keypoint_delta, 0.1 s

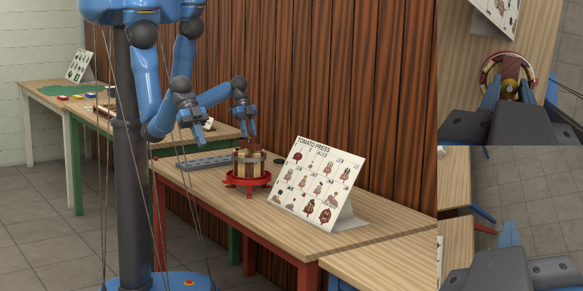R -58 529 2111, 33 75 -58, -88 0 -48, 0. L 130 656 2769, 20 91 -36, -88 0 -48, 33. Base. Camera 1673, 0 25 97, 100 0 0

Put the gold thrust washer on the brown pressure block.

R500500500 L500505500509501505491501495 B500500500
